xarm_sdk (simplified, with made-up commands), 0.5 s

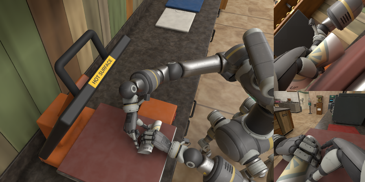R 848 -10 124, -39 48 -79, 77 64 1, 61, tips 13 -11 103, 13 89 104, 5 37 63, -8 34 56, -18 33 50. L 839 -13 115, 59 -60 -54, -29 46 -84, 0, tips 14 -38 103, 18 -48 105, 4 -46 104, -10 -43 103, -23 -45 92. Camera 1052 384 892, -27 -61 -74, -92 40 1
right.set_servo_cartesian([848.3, -10.4, 124.0, 179.4, -38.1, 129.8])
right.set_gripper_position(641)
right.move_thumb(12.6, -10.6, 103.1)
right.move_index(12.5, 88.8, 103.6)
right.move_middle(5.2, 36.8, 62.5)
right.move_ring(-8.4, 33.5, 55.8)
right.move_little(-18.3, 32.7, 50.2)
left.set_servo_cartesian([838.9, -13.1, 114.6, -122.7, 5.6, -138.9])
left.set_gripper_position(0)
left.move_thumb(13.6, -37.5, 102.6)
left.move_index(18.0, -48.0, 105.0)
left.move_middle(3.6, -46.4, 103.9)
left.move_ring(-10.3, -43.1, 102.5)
left.move_little(-23.0, -45.2, 91.8)

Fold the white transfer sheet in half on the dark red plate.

right.set_servo_cartesian([844.8, -6.9, 107.5, 179.5, -38.0, 129.8])
right.set_gripper_position(644)
right.move_thumb(12.8, -11.1, 103.4)
right.move_index(13.1, 89.5, 103.3)
right.move_middle(5.2, 36.8, 62.4)
right.move_ring(-8.5, 33.4, 56.0)
right.move_little(-18.2, 32.7, 50.1)
left.set_servo_cartesian([838.0, -12.9, 114.6, -122.7, 5.6, -139.0])
left.move_thumb(13.9, -42.3, 100.3)
left.move_index(17.5, -42.3, 102.9)
left.move_middle(3.6, -45.4, 103.5)
left.move_ring(-10.2, -42.9, 102.5)
left.move_little(-23.0, -45.4, 91.8)
